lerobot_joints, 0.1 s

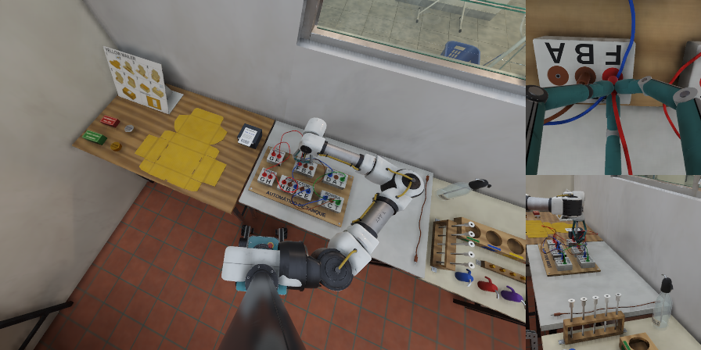R joints 94 49 -92 117 89 -88 25, 546 -178 92, 1 0 -100, 72 69 1, 3, tips 0 -6 199, 6 4 200, -8 5 200. Torso joints 309. Base. Camera 92 -3 1006, 36 3 -93, 8 -100 0
{"j1.pos": 94.0, "j2.pos": 48.6, "j3.pos": -91.8, "j4.pos": 117.3, "j5.pos": 88.6, "j6.pos": -88.4, "j7.pos": 24.9, "grip.pos": 2, "thumb_x.pos": 0.0, "thumb_y.pos": -6.4, "thumb_z.pos": 199.0, "index_x.pos": 6.5, "index_y.pos": 4.5, "index_z.pos": 200.4, "middle_x.pos": -8.5, "middle_y.pos": 4.5, "middle_z.pos": 199.8, "t1.pos": 309.1, "forward.pos": 0.0, "left.pos": 0.0, "turn_left.pos": 0.0}

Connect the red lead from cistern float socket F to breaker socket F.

{"j1.pos": 93.7, "j2.pos": 48.6, "j3.pos": -92.0, "j4.pos": 117.4, "j5.pos": 88.3, "j6.pos": -88.2, "j7.pos": 25.0, "grip.pos": 0, "thumb_x.pos": 0.0, "thumb_y.pos": -1.4, "thumb_z.pos": 198.0, "index_x.pos": 5.5, "index_y.pos": 2.5, "index_z.pos": 198.4, "middle_x.pos": -4.4, "middle_y.pos": 2.5, "middle_z.pos": 199.8, "t1.pos": 309.0, "forward.pos": -0.1, "left.pos": 0.0, "turn_left.pos": 0.0}
